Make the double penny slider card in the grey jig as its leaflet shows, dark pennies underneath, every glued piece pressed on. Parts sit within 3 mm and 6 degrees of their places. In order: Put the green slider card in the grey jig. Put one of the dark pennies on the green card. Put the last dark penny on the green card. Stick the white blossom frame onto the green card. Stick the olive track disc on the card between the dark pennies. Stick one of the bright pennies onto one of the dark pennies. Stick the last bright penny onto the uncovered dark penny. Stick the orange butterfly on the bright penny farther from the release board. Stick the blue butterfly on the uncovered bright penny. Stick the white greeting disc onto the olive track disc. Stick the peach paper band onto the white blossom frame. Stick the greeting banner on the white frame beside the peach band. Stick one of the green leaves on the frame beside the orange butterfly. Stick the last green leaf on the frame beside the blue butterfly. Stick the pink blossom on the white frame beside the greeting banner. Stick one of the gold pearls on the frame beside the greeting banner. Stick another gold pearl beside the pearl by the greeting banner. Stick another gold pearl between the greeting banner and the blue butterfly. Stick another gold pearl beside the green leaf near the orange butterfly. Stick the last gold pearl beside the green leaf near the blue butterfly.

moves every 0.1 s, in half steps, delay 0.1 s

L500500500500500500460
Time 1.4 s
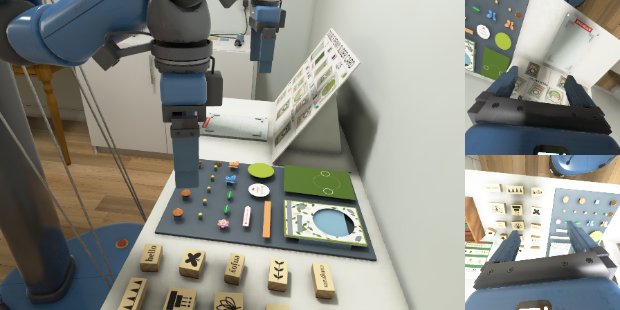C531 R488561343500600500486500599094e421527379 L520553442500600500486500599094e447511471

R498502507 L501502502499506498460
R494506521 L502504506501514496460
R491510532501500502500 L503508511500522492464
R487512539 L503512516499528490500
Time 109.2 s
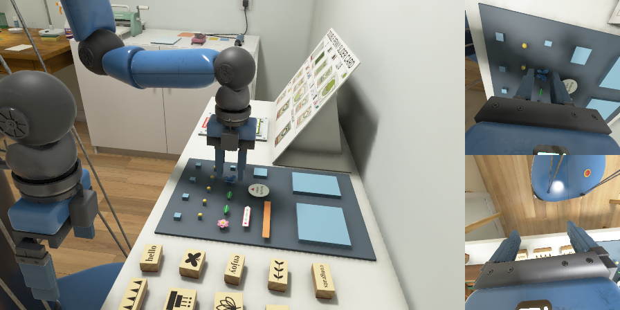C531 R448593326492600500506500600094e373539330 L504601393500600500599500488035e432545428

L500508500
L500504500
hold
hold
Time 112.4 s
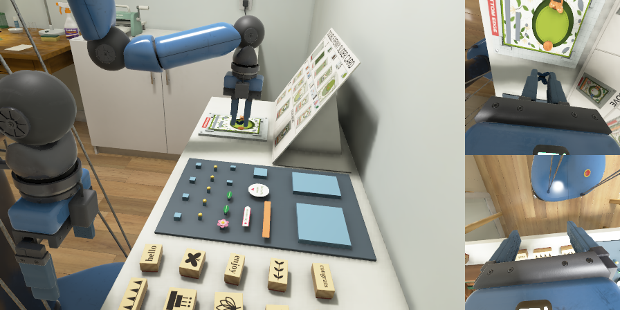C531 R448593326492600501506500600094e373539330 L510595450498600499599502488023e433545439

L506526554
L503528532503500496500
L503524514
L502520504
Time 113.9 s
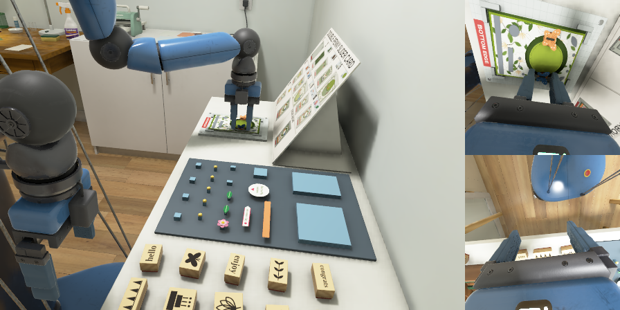C531 R448593326492600500506500600094e373539330 L511603459500600500599500488033e433545440

L500492500
L497486499
L488488502
L477494503
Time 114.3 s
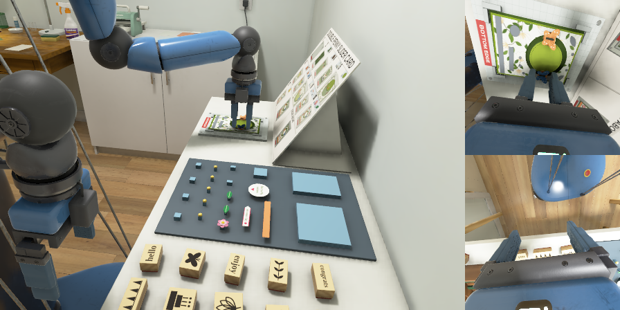C531 R448593326492600500506500600094e373539330 L511601459501600500599499488030e432545440

L474500502
L477504503
L486506503
L496508500
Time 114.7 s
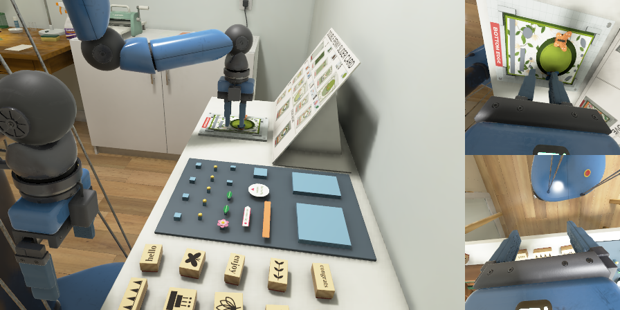C531 R447593326492600500506500600094e373539330 L506601459501600500599499488030e428546439

L500506500
hold
hold
L502480487499500503526
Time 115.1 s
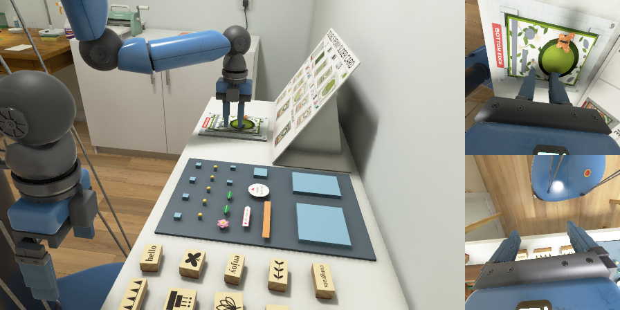C531 R447593326492600501506500600094e373539330 L506601459501600500599499488029e428546439

L506458468
L514456441
L518468414
L520478401
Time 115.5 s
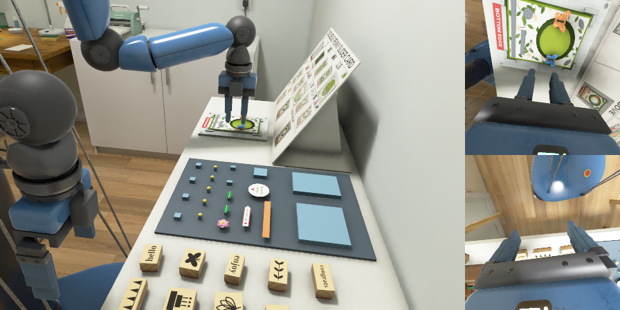C531 R448593326492600500506500600094e373539330 L508593447500600500599500488046e430546437

L522486396
L524492395
L524496395
L524500395500500500500
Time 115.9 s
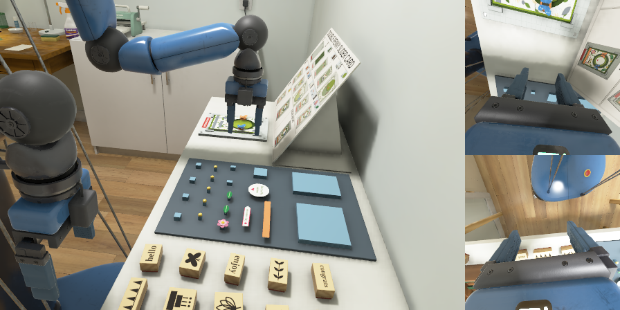C531 R448593326492600500506500600094e373539330 L513591423500600500599500488055e435545433

L521506394
L518512393
L516516394
L514518402
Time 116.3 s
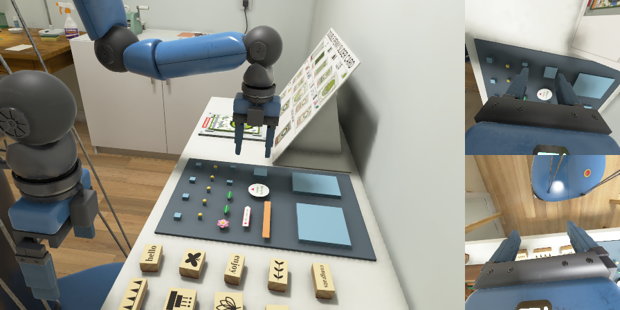C531 R448593326492600500506500600094e373539330 L517594400499600501599501488055e443542426

L511522415
L509528436
L504530461
L502526483
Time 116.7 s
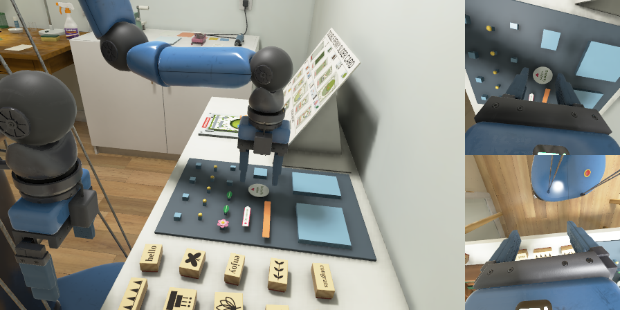C531 R448593326492600500506500600094e373539330 L519600385499600501599501488055e448540420

L502520495
L500514500
L501508502
L501504502
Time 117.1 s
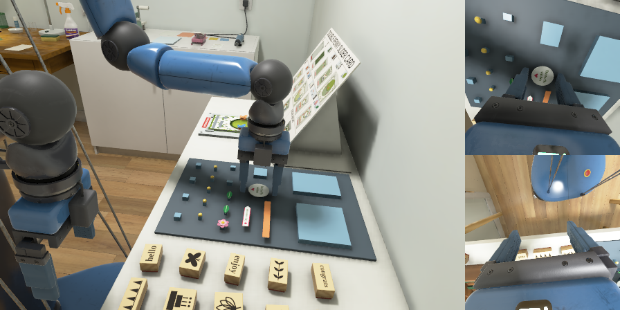C531 R448593326492600500506500600094e373539330 L519603385499600500599501488055e448540420

hold
hold
hold
L500498500500500500482
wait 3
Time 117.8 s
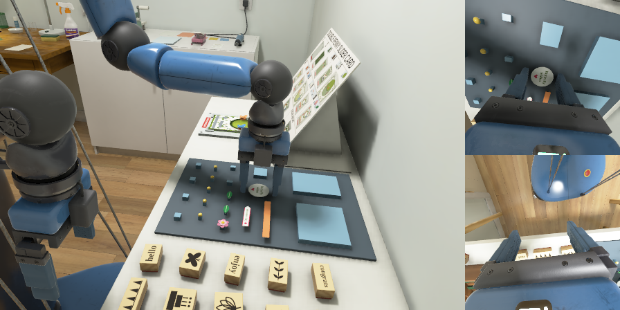C531 R448593326492600500506500600094e373539330 L519603385499600500599501488044e448540420

hold
hold
L500500500499500498494
hold
L500500500500500500500
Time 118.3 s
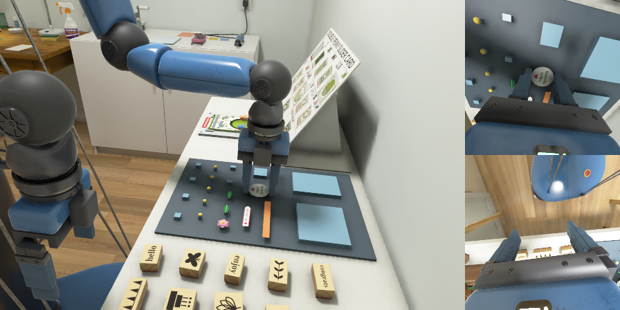C531 R448593326492600500506500600094e373539330 L519603385500600500599500488043e448540420

hold
hold
L497476511
L494454528
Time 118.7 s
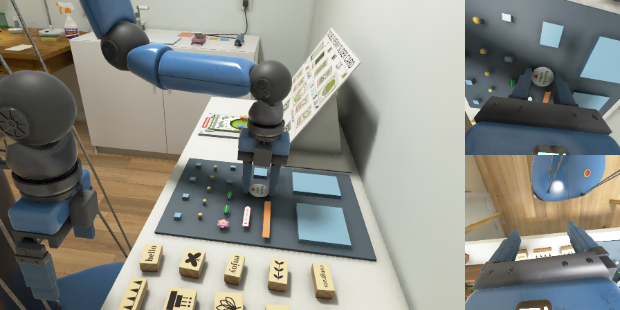C531 R448593326492600501506500600094e373539330 L519601386500600500599500488043e447540421

L489454556
L484462581
L482472595
L481482601
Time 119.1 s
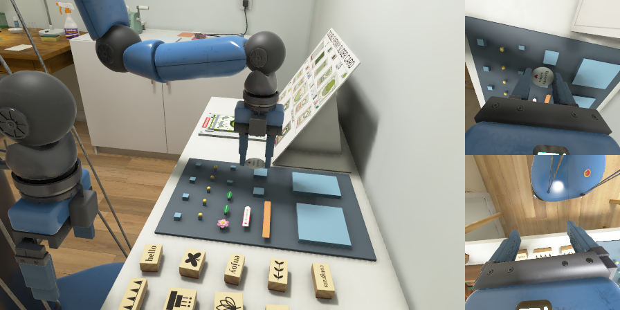C531 R447593326492600501506500600094e373539330 L516592402500600499599500488043e441543427

L480488603
L481490605
L483496604
L485504605
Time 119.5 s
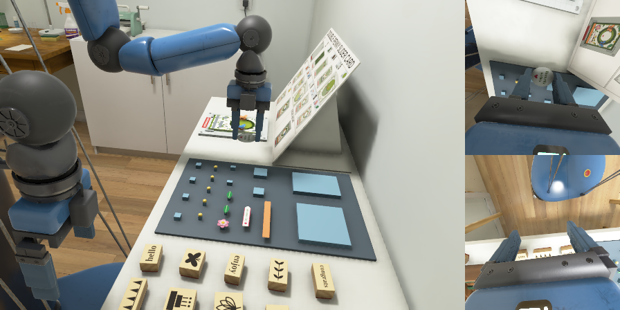C531 R448593326492600501506500600094e373539330 L512590425500600499599500488043e434545434

L488510606
L490512605
L490514605
L489518603
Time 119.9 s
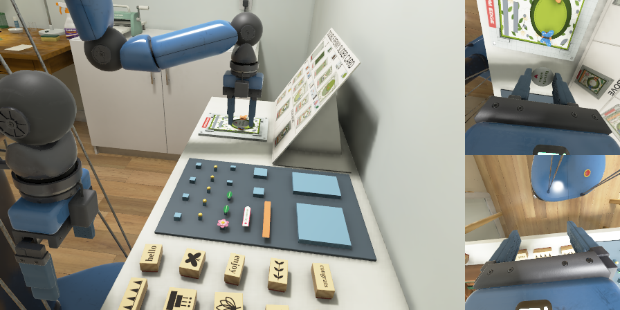C531 R448593326492600501506500600094e373539330 L510592448500600499599500488043e431545438

L489522594
L492524583
L494528562
L496530539
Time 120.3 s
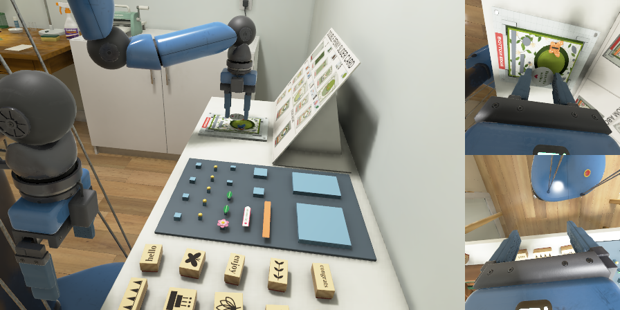C531 R448593326492600501506500600094e373539330 L508598466500600499599500488043e432545441

L499526519
L502520504
L508514498
L512508498
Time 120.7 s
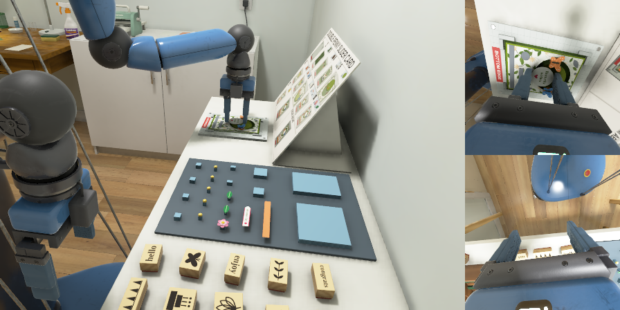C531 R448593326492600500506500600094e373539330 L508603468500600500599500488043e433545442

L515502499
L514502497
L514500497
L511500499
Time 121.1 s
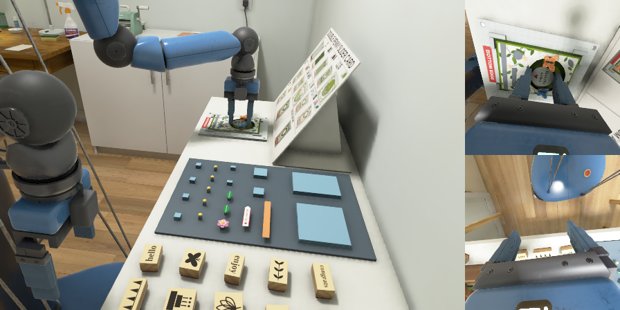C531 R448593326492600500506500600094e373539330 L512603467500600500599500487043e436544442

L506502499
hold
hold
L500500500
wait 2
L500500500500500500510
L500500500500500500506
